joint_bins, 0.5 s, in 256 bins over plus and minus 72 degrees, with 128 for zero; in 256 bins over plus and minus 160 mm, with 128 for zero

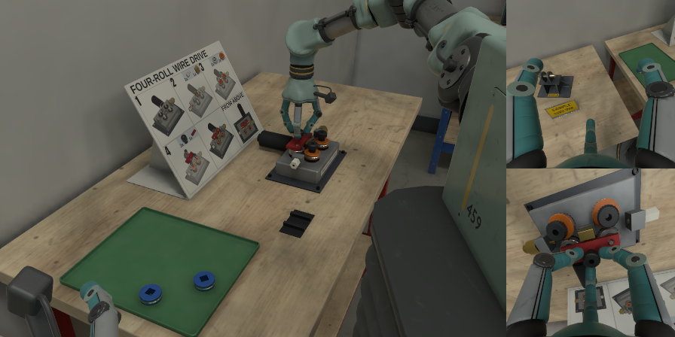R joints 21 99 -55 72 131 -73 -29, 248 -729 99, -1 0 -100, 94 35 -1, 28, tips 0 -21 147, 19 11 146, -19 11 147. L joints 57 58 -49 137 -148 69 -48, 503 145 305, 69 -54 -47, -42 -84 35, 142, tips 0 82 147, 71 -41 147, -71 -41 147. Torso joints 458. Base. Camera 319 345 624, 4 -86 -51, -100 -5 0

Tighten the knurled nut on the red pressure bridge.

123 129 130 128 130 131 167 12 128 139 123 115 120 121 142 120 120 128 128 128 128 128 128 128 255 128 128 128 128 128 128 128 128 128 128 128 128 128
